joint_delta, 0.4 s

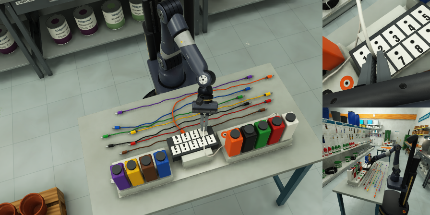R joints -14 13 103 -49 34 69, 539 23 140, 66 -27 -70, -37 -93 1, 6. Torso joints 378. Base. Camera 1222 -237 1443, -55 7 -83, 27 96 -10

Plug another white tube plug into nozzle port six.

R500522525453472559495 T499 B500500500
